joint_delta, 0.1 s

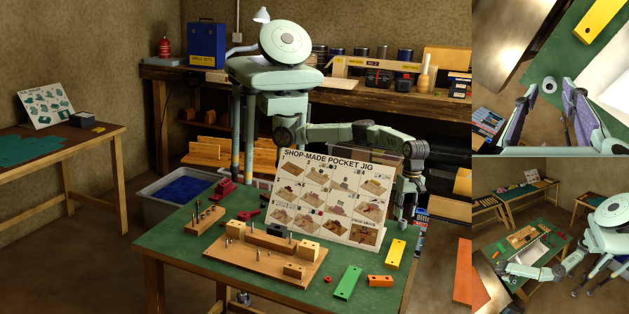R joints -50 102 89 58 80 97 -2, 840 224 916, 0 0 -100, -12 -99 0, 43. Torso joints 618. Base. Camera 2049 -814 1691, -89 28 -36, 29 96 2

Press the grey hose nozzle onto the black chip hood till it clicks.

R482486503528503484491500 B500500500
